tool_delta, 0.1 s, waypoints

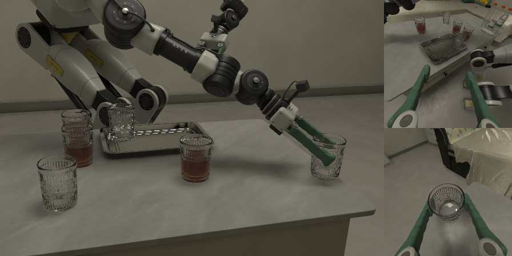R 348 402 976, 77 57 -29, -35 0 -94, 76. L 32 300 1477, -41 56 -72, -87 0 50, 96. Camera 468, 1 34 94, 100 -2 0

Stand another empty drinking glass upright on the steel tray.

R529497453500500500482 L500500500501500499500
